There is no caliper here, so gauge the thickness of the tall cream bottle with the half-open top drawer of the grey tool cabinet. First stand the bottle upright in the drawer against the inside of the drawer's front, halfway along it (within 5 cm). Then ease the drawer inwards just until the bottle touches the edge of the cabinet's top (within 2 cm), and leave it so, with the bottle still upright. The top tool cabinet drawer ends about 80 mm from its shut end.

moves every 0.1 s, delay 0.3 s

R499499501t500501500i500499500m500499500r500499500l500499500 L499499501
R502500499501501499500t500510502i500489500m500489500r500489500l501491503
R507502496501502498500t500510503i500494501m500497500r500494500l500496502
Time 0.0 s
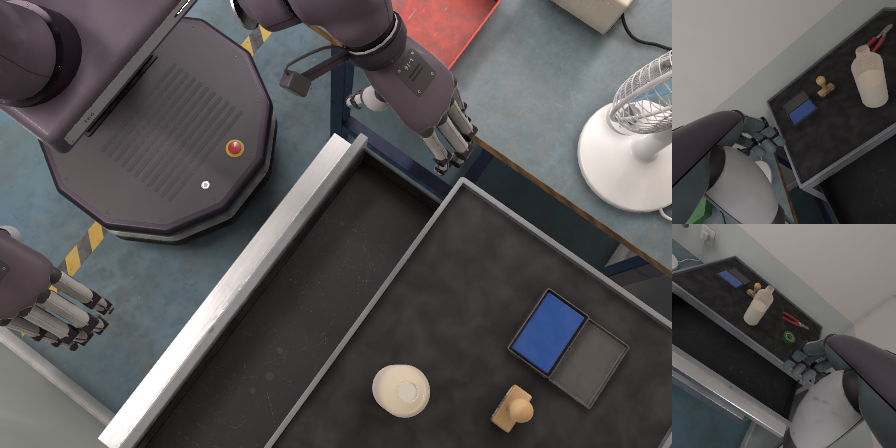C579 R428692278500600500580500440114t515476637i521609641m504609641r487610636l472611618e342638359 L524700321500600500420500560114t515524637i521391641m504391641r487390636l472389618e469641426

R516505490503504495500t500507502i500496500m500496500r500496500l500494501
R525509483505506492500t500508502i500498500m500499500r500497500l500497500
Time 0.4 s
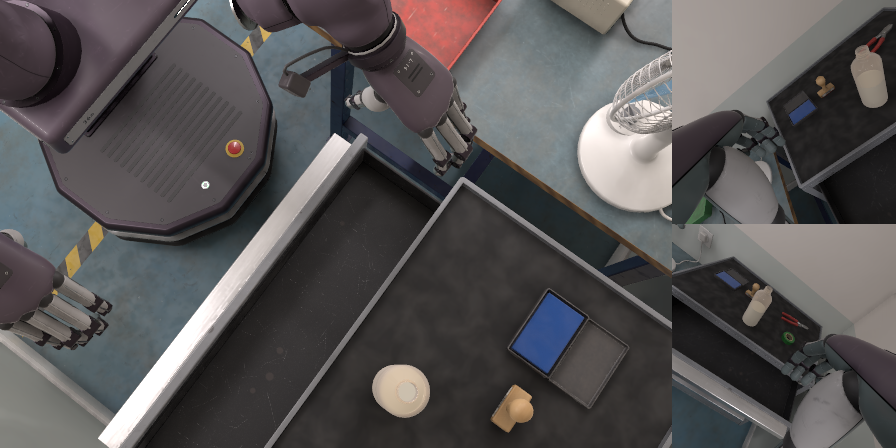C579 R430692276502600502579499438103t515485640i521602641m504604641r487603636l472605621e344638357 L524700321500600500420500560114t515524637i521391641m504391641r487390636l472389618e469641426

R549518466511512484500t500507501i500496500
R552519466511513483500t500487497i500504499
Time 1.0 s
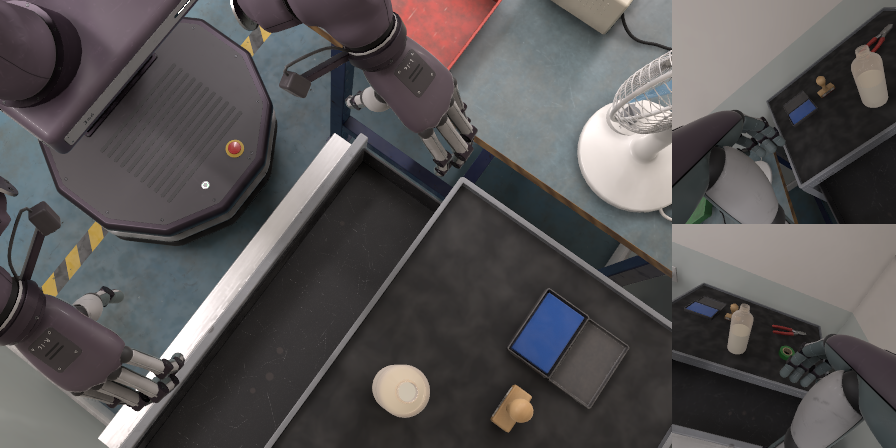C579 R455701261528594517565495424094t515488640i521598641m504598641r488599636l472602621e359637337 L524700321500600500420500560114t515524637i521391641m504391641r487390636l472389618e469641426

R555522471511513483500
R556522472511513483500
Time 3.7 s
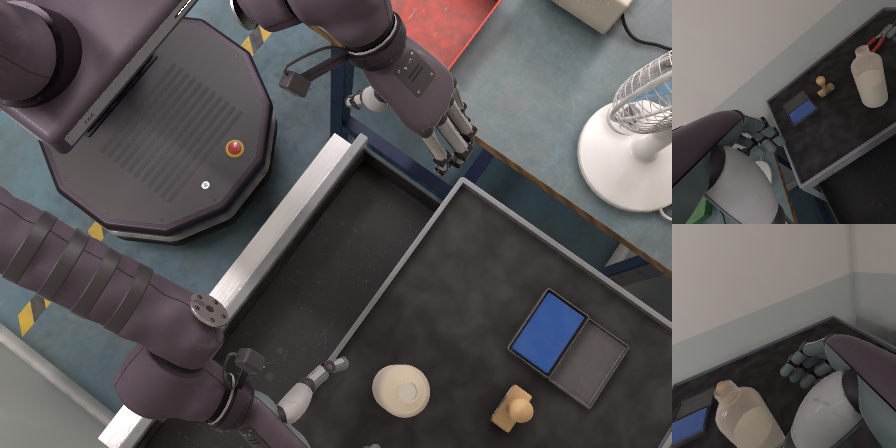C579 R512722240578558526531500405090t515490640i521595641m504596641r488596636l473599621e395657305 L524700321500600500420500560114t515524637i521391641m504391641r487390636l472389618e469641426

R526513510503501490500t500507501i500494500m500496500r500495500l500495500
R520510508t500503500i500496500m500495500r500496500
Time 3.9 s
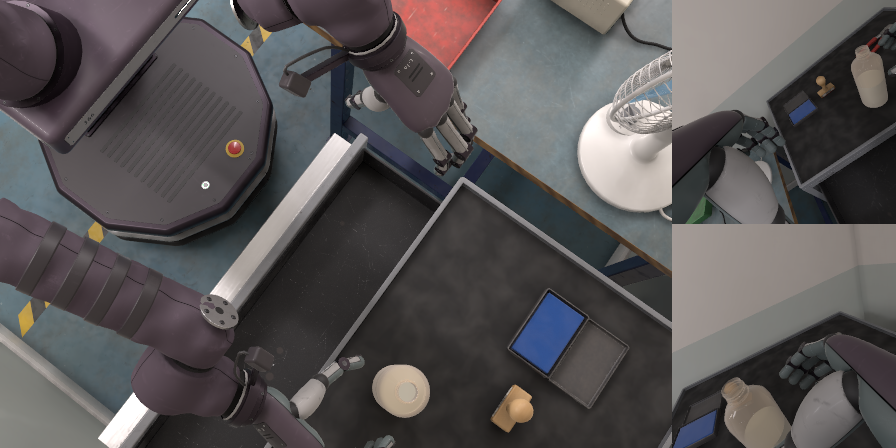C579 R516725242581553527532500405086t515493640i521593641m504595641r488595636l473597621e395659303 L524700321500600500420500560114t515524637i521391641m504391641r487390636l472389618e469641426

R514507507501500496500t500504500i500498500m500498500
R508503504t500511500i500494500m500496500
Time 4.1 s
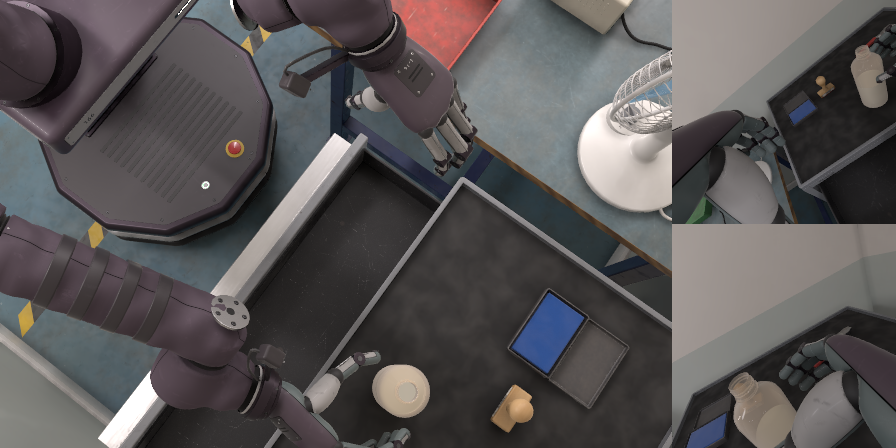C579 R521727243584546528531500405084t515493640i521592641m504593641r488592636l473594621e395664298 L524700321500600500420500560114t515524637i521391641m504391641r487390636l472389618e469641426

Rt500501500i500497500m500499500
Rt500497499i500501500
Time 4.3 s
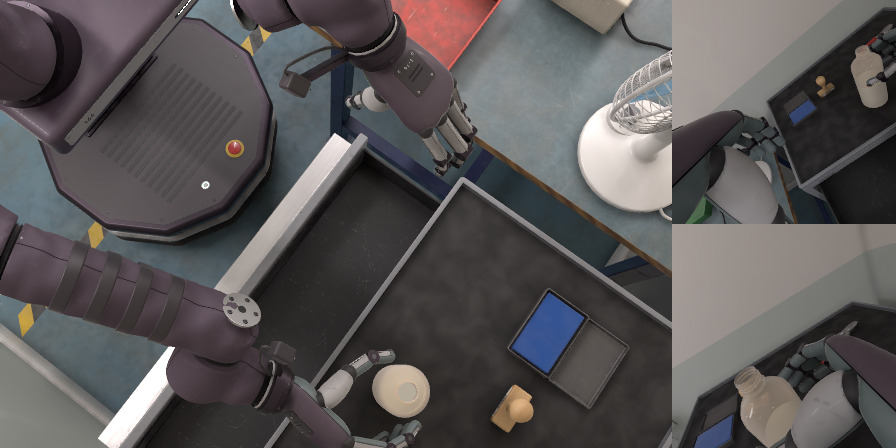C579 R525729244586543528531500405077t515497640i521588641m504590641r488589636l473592621e397667296 L524700321500600500420500560114t515524637i521391641m504391641r487390636l472389618e469641426

Rt500500499i500495500m500494500r500494500l500494500
Rt500508499i500489500m500488500r500488500l500488500
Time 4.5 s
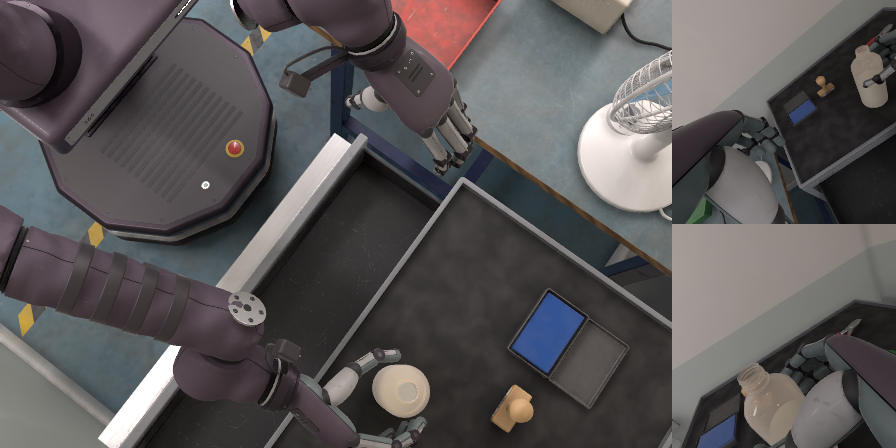C579 R526730245586542528531500405068t515504641i521585641m504588641r488589636l473592621e397669295 L524700321500600500420500560114t515524637i521391641m504391641r487390636l472389618e469641426

Rt500510500m500488500r500488500l500488500
Rt500502500i500499500m500500499r500494500l500494500
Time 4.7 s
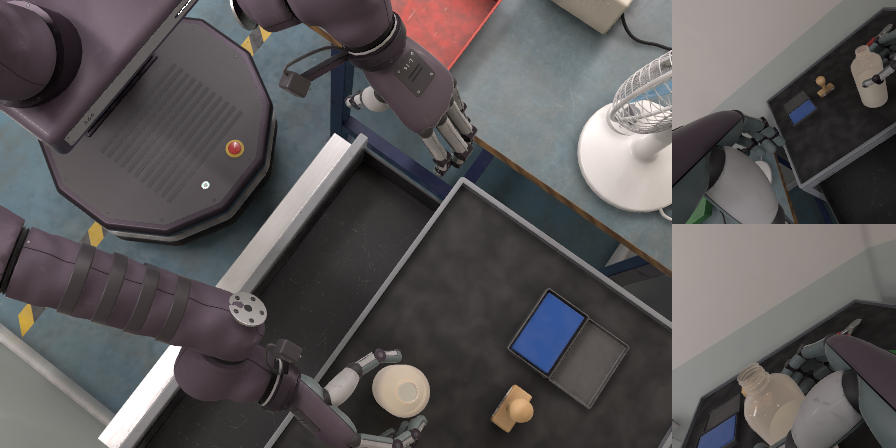C579 R526730245586542528531500405073t515499640i521586641m504587641r488588636l473590621e397669295 L524700321500600500420500560114t515524637i521391641m504391641r487390636l472389618e469641426

Rt500508500i500499499m500501499
Rt501518499i500494498m500499499r500498500
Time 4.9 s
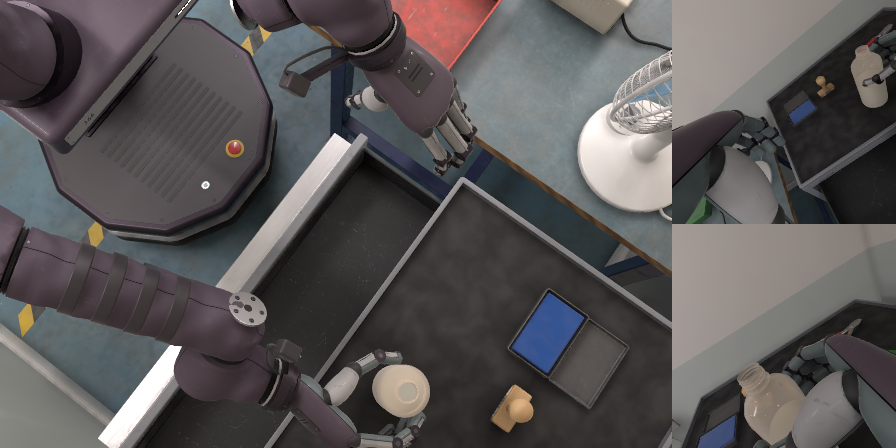C579 R526730245586542528531500405059t515504639i521578641m504580641r488579636l473581621e398669295 L524700321500600500420500560114t515524637i521391641m504391641r487390636l472389618e469641426

Rt501522498i499490498m500495499r500496499
Ri499489498
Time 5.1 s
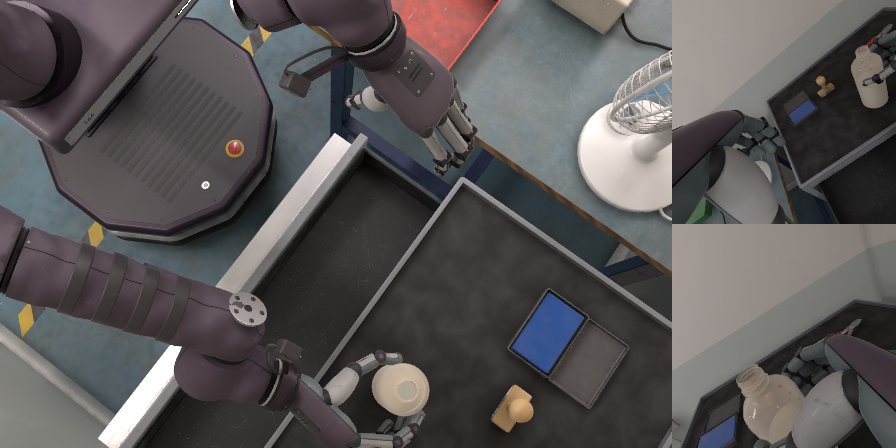C579 R526730245586542528531500405061t515504640i521579641m504581640r488578636l473579621e398669295 L524700321500600500420500560114t515524637i521391641m504391641r487390636l472389618e469641426

Rt500522498i499485498m500491499l500497500
Rt500522497
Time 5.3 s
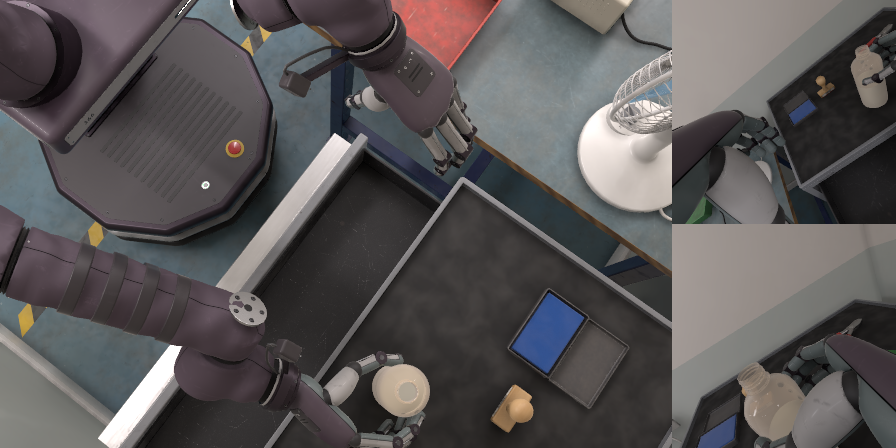C579 R526730245586542528531500405058t516507640i521579640m504581640r487579636l473579621e398669295 L524700321500600500420500560114t515524637i521391641m504391641r487390636l472389618e469641426

Ri500486498
Rt500523497
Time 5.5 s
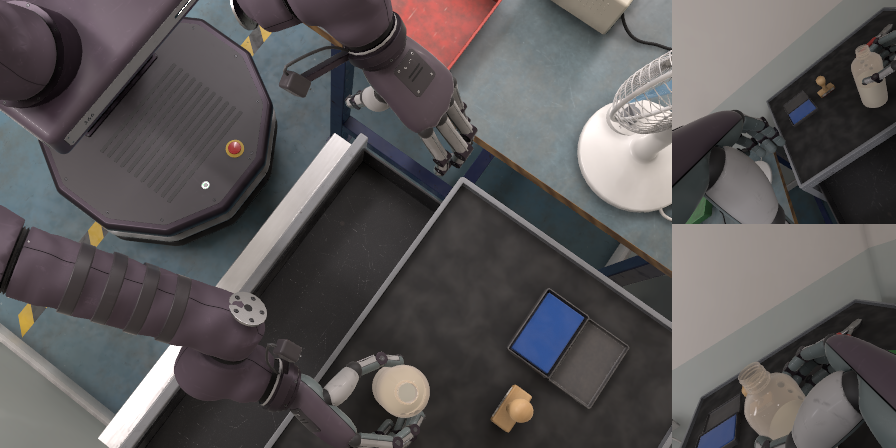C579 R526730245586542528531500405057t516507640i521579640m504581640r487578636l473579621e398669295 L524700321500600500420500560114t515524637i521391641m504391641r487390636l472389618e469641426

hold
R499496502
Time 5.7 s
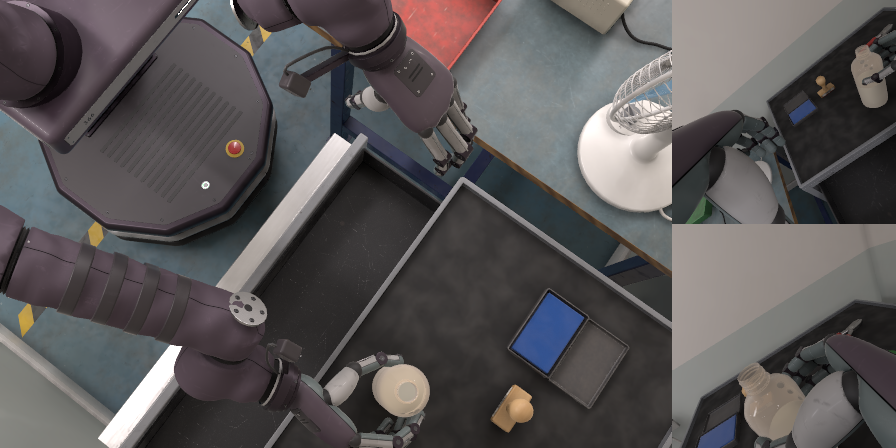C579 R526729245586542528531500405057t516506640i521577641m504580640r487578636l473577621e398669295 L524700321500600500420500560114t515524637i521391641m504391641r487390636l472389618e469641426

R499492502
R497484503500501500500
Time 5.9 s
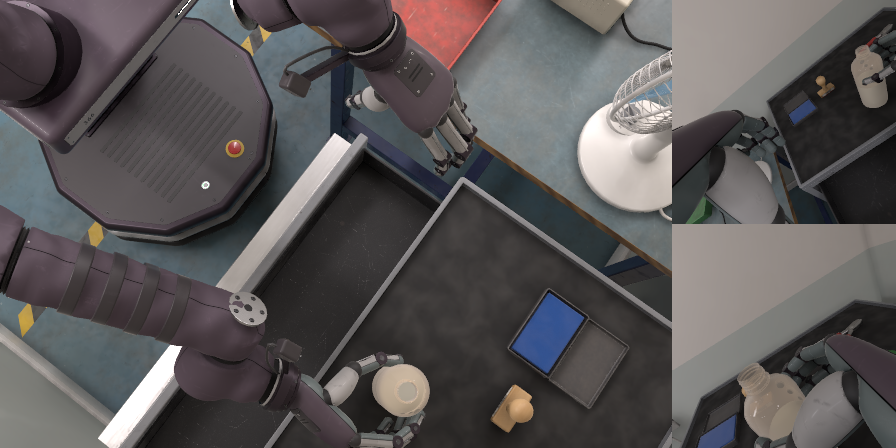C579 R526730245586542528531500405057t516506640i521577641m504580640r487578636l473577621e398669295 L524700321500600500420500560114t515524637i521391641m504391641r487390636l472389618e469641426

R494474504500502500500
R485471510500504500500
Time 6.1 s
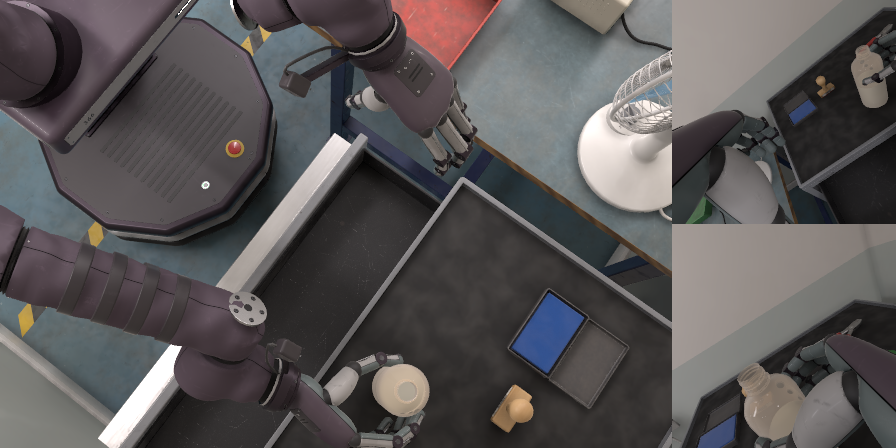C579 R526729245586542528531500405057t515507640i521577641m504580640r487578636l473577621e397669295 L524700321500600500420500560114t515524637i521391641m504391641r487390636l472389618e469641426

R472474518500505500500
R460483525500507500500
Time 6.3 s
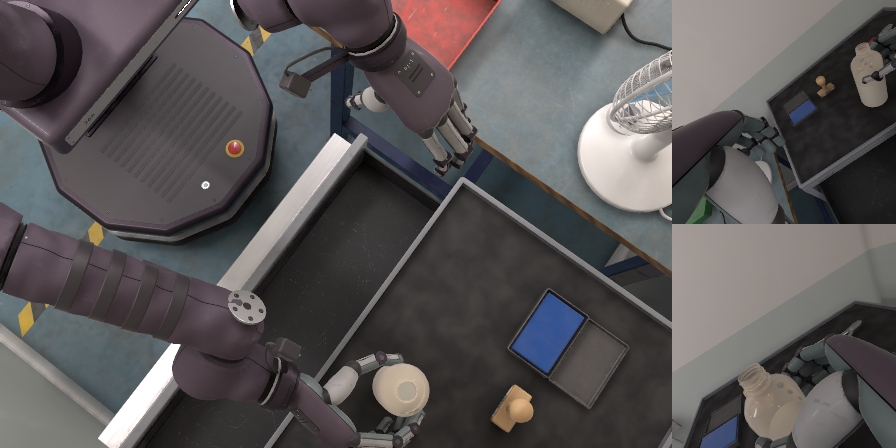C579 R526726245587542527530500405057t515507640i521577641m504580640r487578636l473577621e397666297 L524700321500600500420500560114t515524637i521391641m504391641r487390636l472389618e469641426

R453491528500508500500
R450496531500508501500
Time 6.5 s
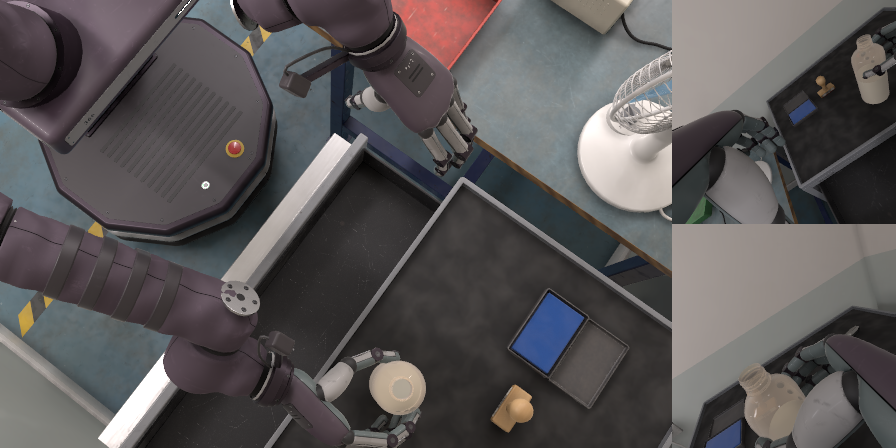C579 R523722247587542526528500404057t515507640i521577641m504580640r487578636l473577621e396664299 L524700321500600500420500560114t515524637i521391641m504391641r487390636l472389618e469641426

R449499531500507501500
R448500531500507500500
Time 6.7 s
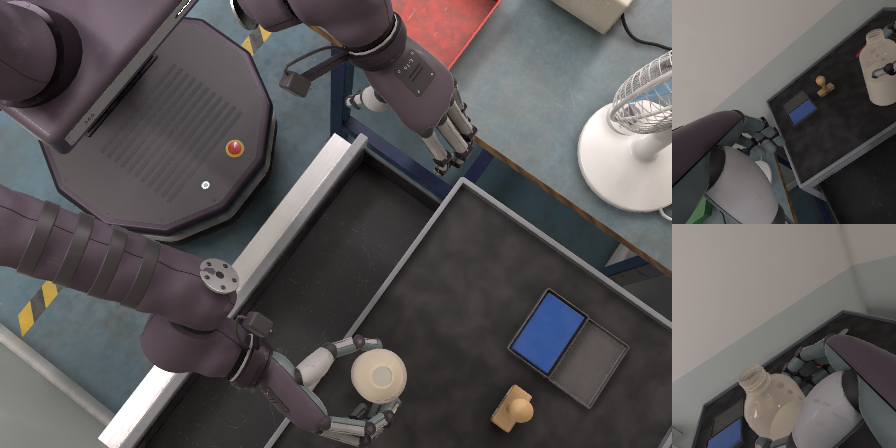C579 R516719251588542522524500403057t515507640i521577641m504580640r487578636l473577621e392657303 L524700321500600500420500560114t515524637i521391641m504391641r487390636l472389618e469641426

R448502531500507500500
R451508531500508500500
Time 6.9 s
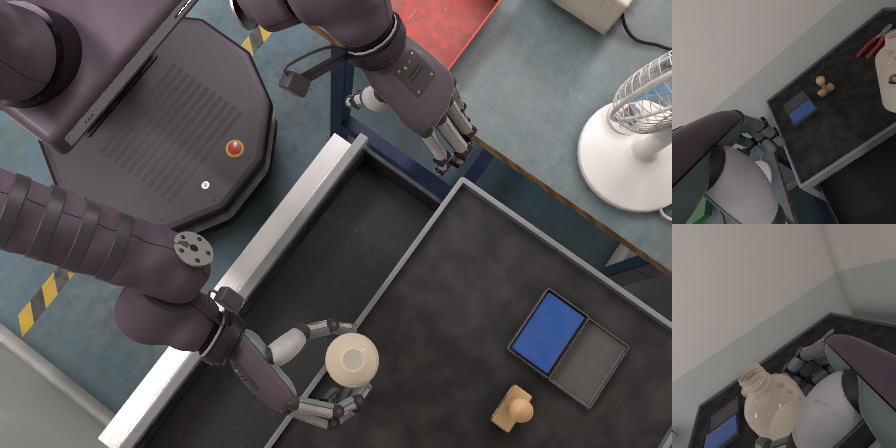C579 R508719256589542517519500402057t515507640i521577641m504580640r487578636l473577621e386652308 L524700321500600500420500560114t515524637i521391641m504391641r487390636l472389618e469641426

R455518529500508500500
R463531525500508500500
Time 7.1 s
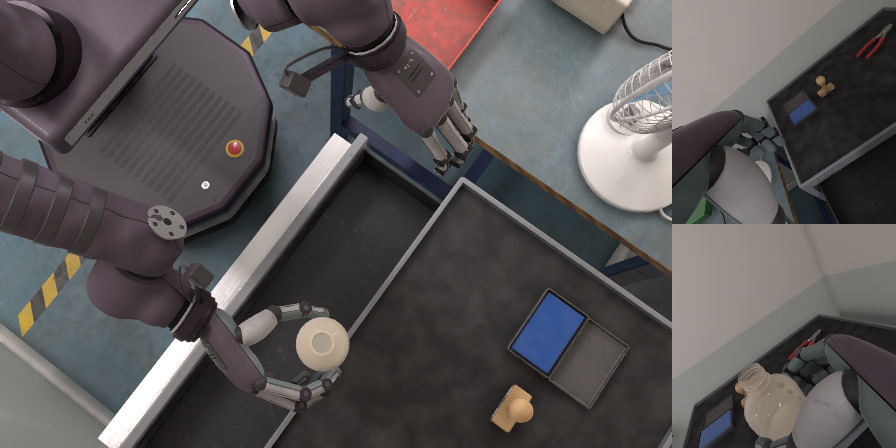C579 R497719262590542512513500401057t515507640i521577641m504580640r487578636l473577621e377646316 L524700321500600500420500560114t515524637i521391641m504391641r487390636l472389618e469641426

R473543519500507500500
R484551513500506500500e519513479
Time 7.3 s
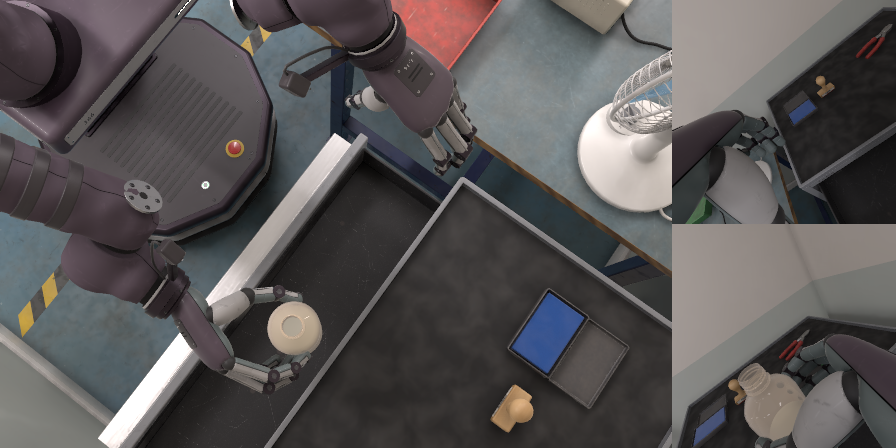C579 R488722267591542507508500400057t515507640i521577641m504580640r487578636l473577621e373643320 L524700321500600500420500560114t515524637i521391641m504391641r487390636l472389618e469641426

R491554508500506500500e526520470
R495551506500505500500
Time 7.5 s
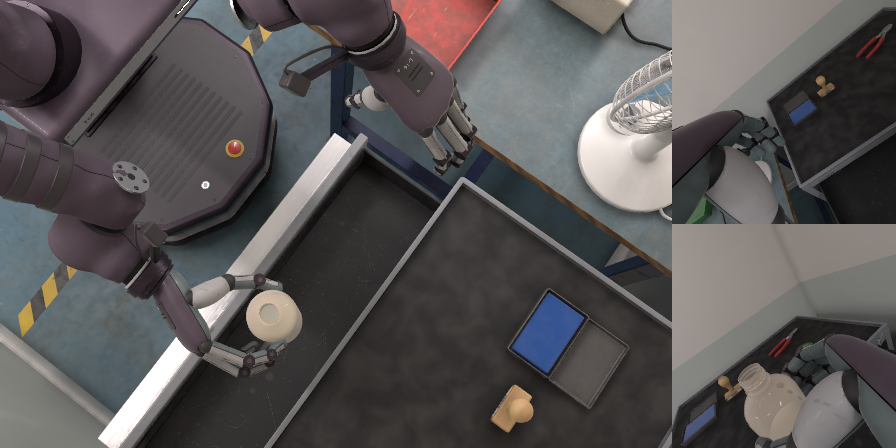C579 R483728270591542503503500400057t515507640i521577641m504580640r487578636l473577621e373643320 L524700321500600500420500560114t515524637i521391641m504391641r487390636l472389618e469641426

R496544505
R496534504
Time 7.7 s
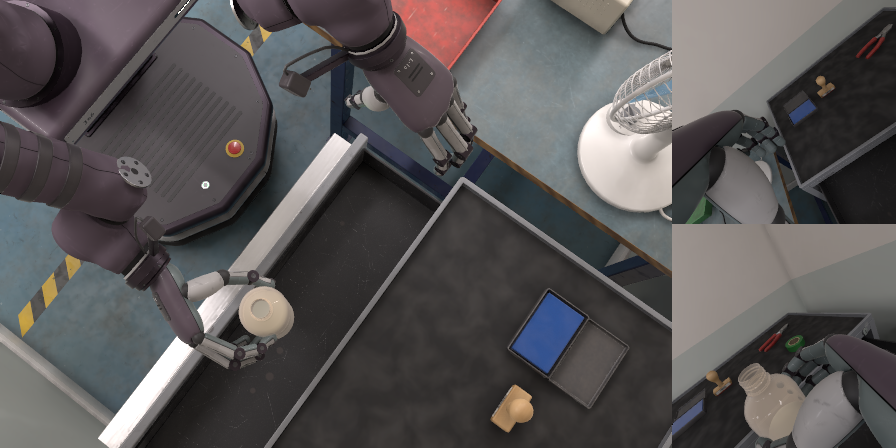C579 R481738271591542500500500400057t515507640i521577641m504580640r487578636l473577621e377646315 L524700321500600500420500560114t515524637i521391641m504391641r487390636l472389618e469641426

R497524503
R498514502
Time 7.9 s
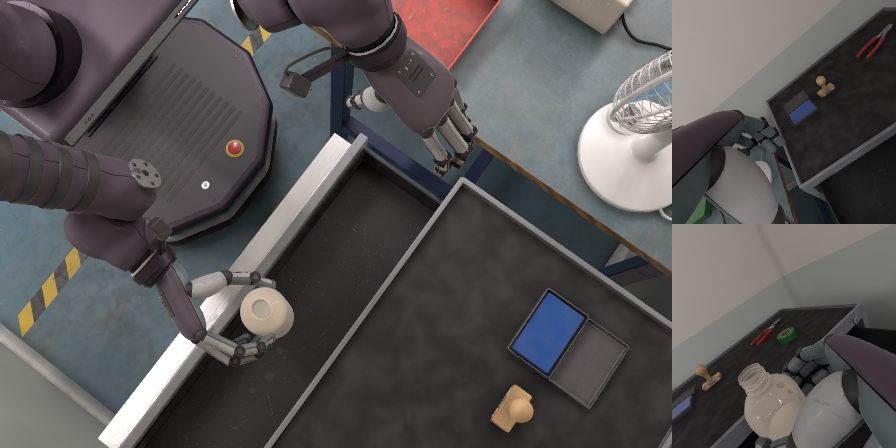C579 R481746272591542498497500400057t515507640i521577641m504580640r487578636l473577621e381651310 L524700321500600500420500560114t515524637i521391641m504391641r487390636l472389618e469641426

R499507502
hold
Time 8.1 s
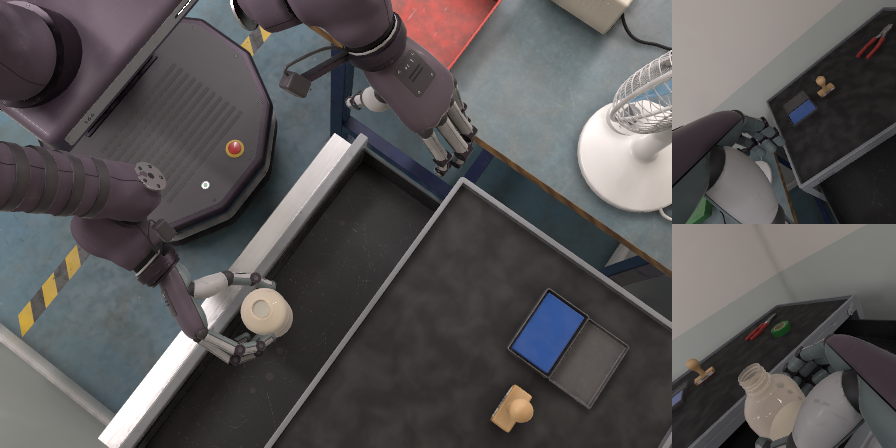C579 R480751272591542497497500400057t515507640i521577641m504580640r487578636l473577621e384654306 L524700321500600500420500560114t515524637i521391641m504391641r487390636l472389618e469641426

hold
hold
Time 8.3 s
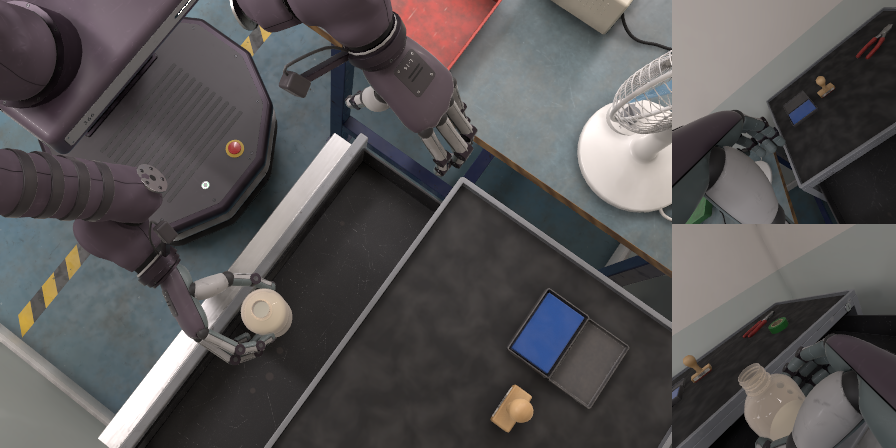C579 R480753272591542497497500400057t515507640i521577641m504580640r487578636l473577621e385655305 L524700321500600500420500560114t515524637i521391641m504391641r487390636l472389618e469641426

hold
R499500502
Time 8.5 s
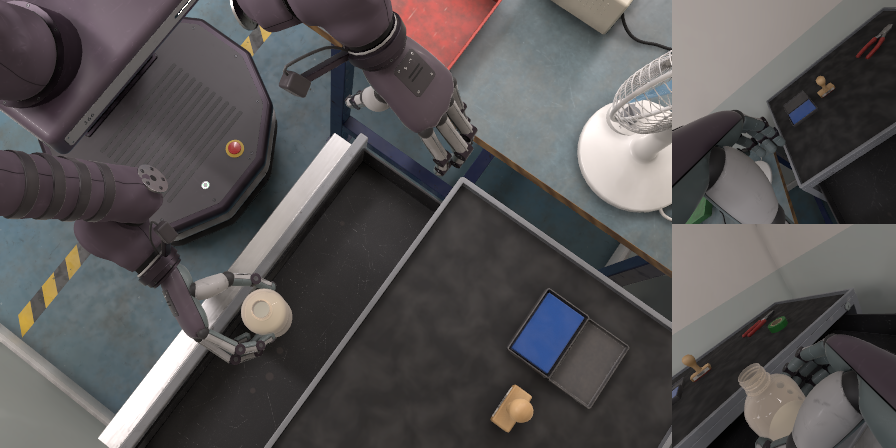C579 R480754272591542497497500400057t515507640i521577641m504580640r487578636l473577621e385655305 L524700321500600500420500560114t515524637i521391641m504391641r487390636l472389618e469641426

R498502503500500501500
R497503504
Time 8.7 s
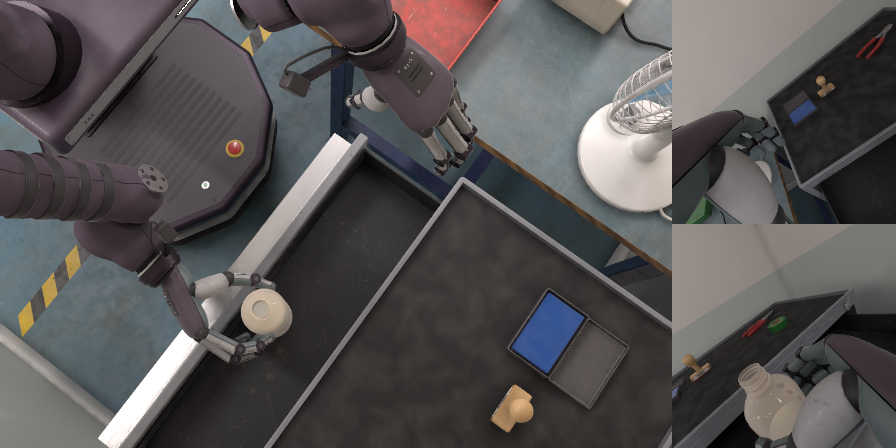C579 R480754272591542497497500400057t515507640i521577641m504580640r487578636l473577621e385655305 L524700321500600500420500560114t515524637i521391641m504391641r487390636l472389618e469641426

R497504504
R498505504
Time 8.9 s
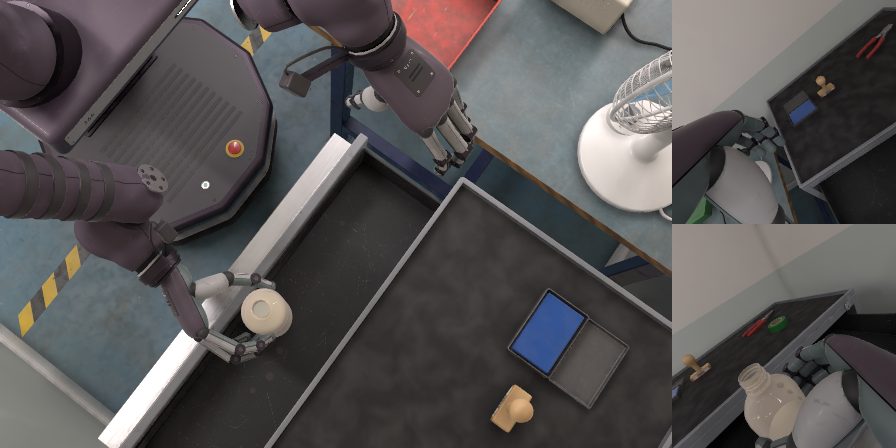C579 R480754272591542497497500400057t515507640i521577641m504580640r487578636l473577621e385655305 L524700321500600500420500560114t515524637i521391641m504391641r487390636l472389618e469641426

R499506503
R499506502
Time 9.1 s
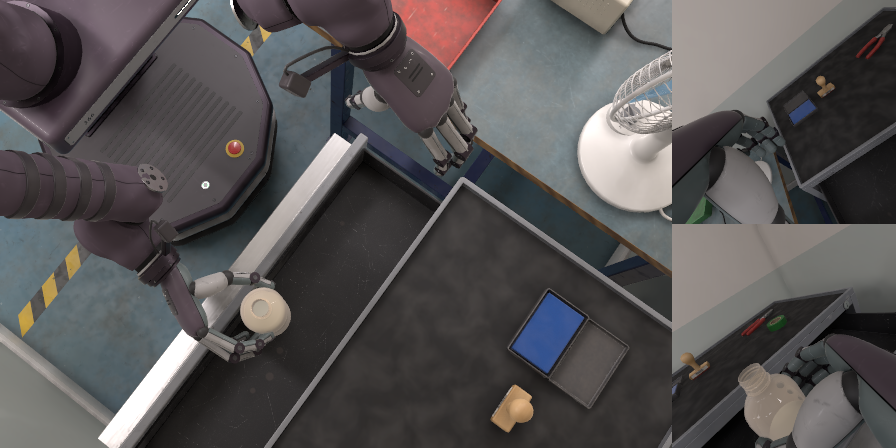C579 R479755273590543497497500400057t515507640i521577641m504580640r487578636l473577621e385655304 L524700321500600500420500560114t515524637i521391641m504391641r487390636l472389618e469641426

R499505501
R499498501
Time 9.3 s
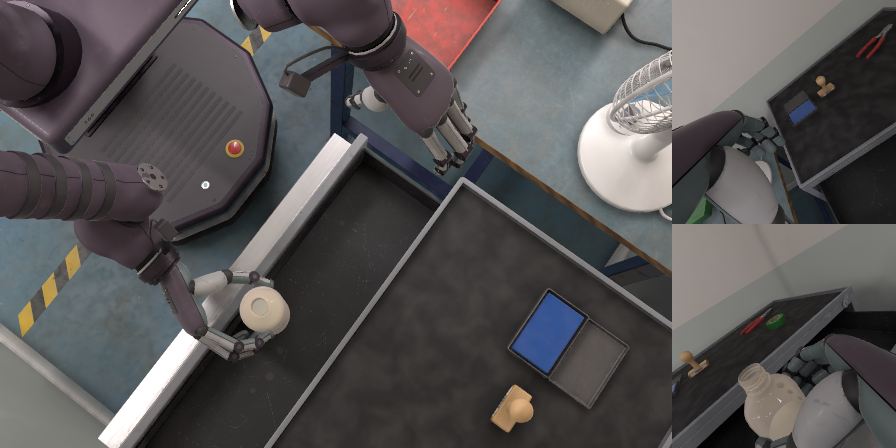C579 R479756273590543497497500400057t515507640i521577641m504580640r487578636l473577621e386656304 L524700321500600500420500560114t515524637i521391641m504391641r487390636l472389618e469641426

hold
hold
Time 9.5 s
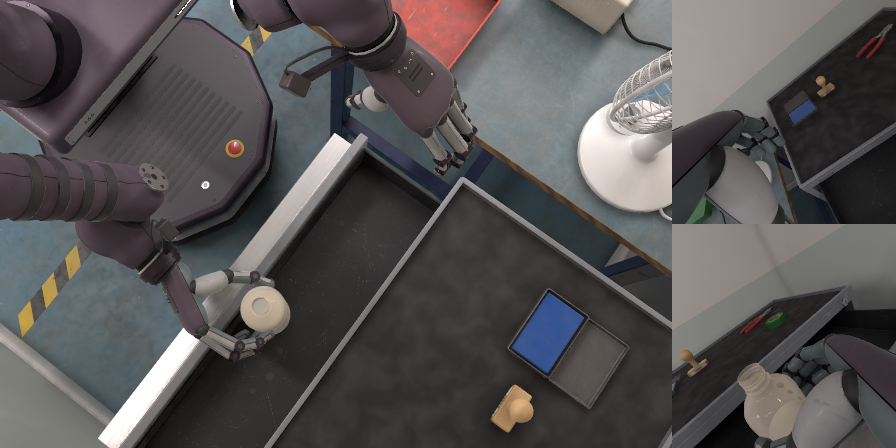C579 R479757273591542497497500400057t516506640i521577641m504580640r487578636l473577621e386657303 L524700321500600500420500560114t515524637i521391641m504391641r487390636l472389618e469641426

hold
hold
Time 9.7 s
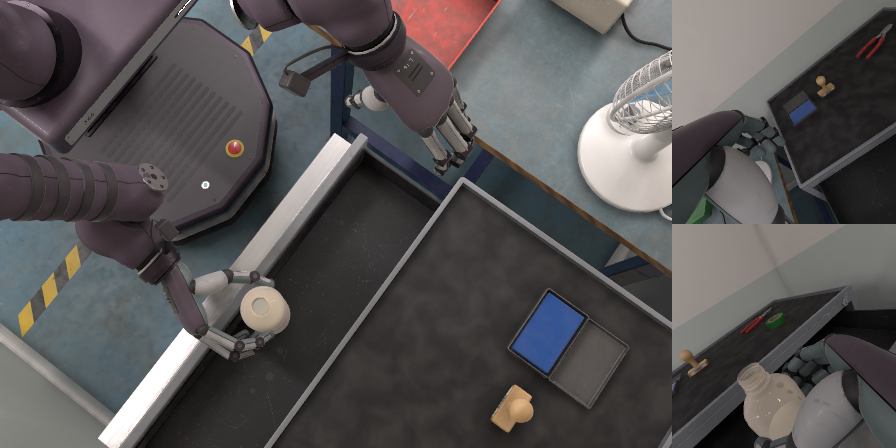C579 R479757273590543497497500400057t516507640i521577641m504580640r487578636l473577621e386657303 L524700321500600500420500560114t515524637i521391641m504391641r487390636l472389618e469641426

hold
R499499501t500520498i499489498m500493498r501497500
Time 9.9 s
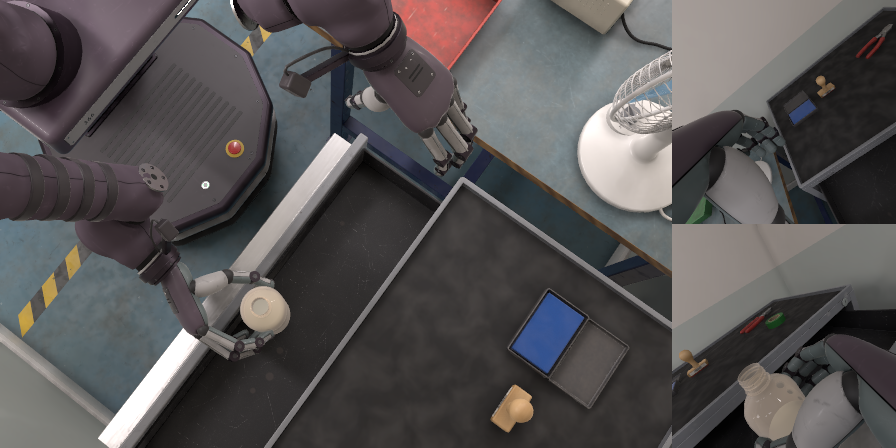C579 R479756273590543497497500400057t516507640i521577641m504580640r487578636l473577621e386656303 L524700321500600500420500560114t515524637i521391641m504391641r487390636l472389618e469641426

Rt500508499i500495499m500497499r500499500
Rt500499500i500501500m500501500r500501500l500501500
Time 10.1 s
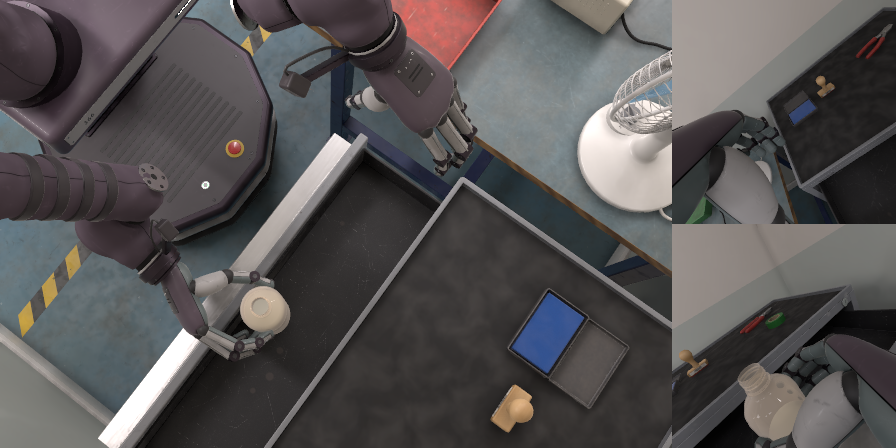C579 R479756273590543497497500400057t515507640i521577641m504580640r487578636l473577621e386656303 L524700321500600500420500560114t515524637i521391641m504391641r487390636l472389618e469641426

Rt500497500i500503500m500503500r500503500l500503500
Rt500495500i500505500m500505500r500505500l500505500
